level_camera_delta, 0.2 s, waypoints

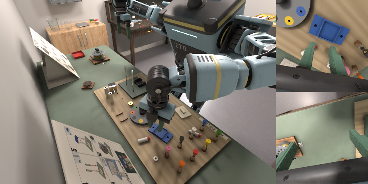R -99 292 925, 0 100 0, 55 0 -83, 110. L 53 441 327, 1 100 0, 85 0 -53, 30. Base. Camera 522, -2 64 77, 100 3 0

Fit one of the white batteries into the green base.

R500499500500500500500 L475507489500545500500 B500500500
